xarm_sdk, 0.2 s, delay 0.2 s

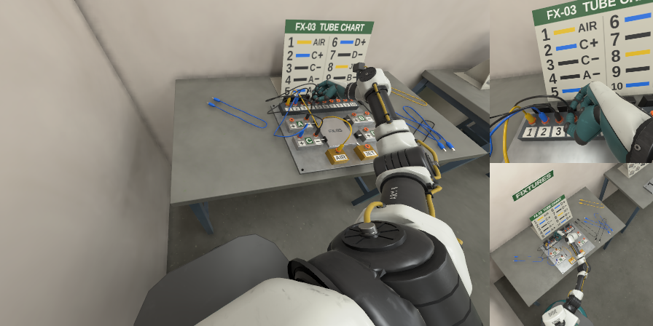R 559 -610 71, 39 60 -70, 85 -52 3, 3, tips 18 34 106, 18 57 108, 6 46 63, -10 44 55, -22 42 50. Base. Head -27 48. Camera 142 -42 487, 46 -30 -84, -45 -89 7
arm.set_servo_cartesian([558.9, -610.0, 71.2, 177.7, -45.8, 60.4])
arm.set_gripper_position(22)
arm.move_thumb(17.6, 34.0, 106.5)
arm.move_index(18.3, 57.4, 108.4)
arm.move_middle(6.3, 45.6, 62.7)
arm.move_ring(-10.1, 43.7, 55.4)
arm.move_little(-22.1, 41.5, 50.3)
base.move(0.0, 0.0, 0.0)
head.move(-26.9, 48.0)

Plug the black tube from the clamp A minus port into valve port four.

arm.set_servo_cartesian([561.4, -610.8, 65.5, 177.0, -45.9, 60.9])
arm.set_gripper_position(0)
arm.move_thumb(17.9, 41.0, 102.8)
arm.move_index(19.4, 51.2, 105.1)
arm.move_middle(6.3, 45.6, 62.9)
arm.move_ring(-10.2, 43.9, 55.1)
arm.move_little(-21.7, 41.5, 50.4)
